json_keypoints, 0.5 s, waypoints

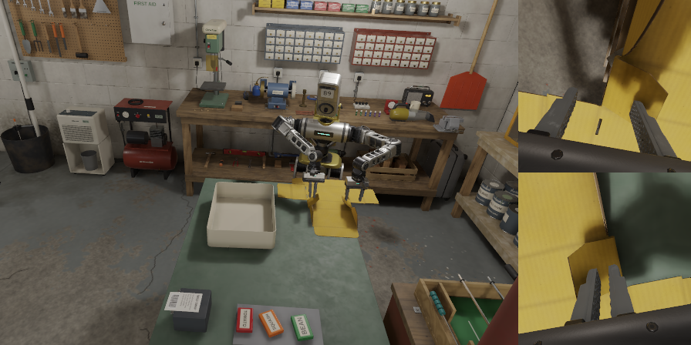R 571 -4 911, 35 8 -93, 20 -98 0, 12. L 528 210 907, 1 0 -100, 21 -98 0, 62. Base. Camera 2134 28 1926, -85 -18 -50, -23 97 5
{"right": {"points": [528.1, -13.3, 1022.5, 567.4, 11.2, 910.7, 573.8, -19.7, 910.6]}, "left": {"points": [527.4, 209.9, 1026.7, 536.7, 169.6, 906.7, 519.4, 250.3, 906.6]}, "base": [0.0, 0.0, 0.000]}

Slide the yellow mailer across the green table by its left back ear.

{"right": {"points": [463.8, -63.3, 1049.3, 483.8, -42.6, 931.7, 490.3, -73.6, 931.6]}, "left": {"points": [494.4, 200.6, 1031.1, 503.4, 160.4, 911.1, 486.1, 241.1, 911.1]}, "base": [-0.1, 0.0, 0.000]}
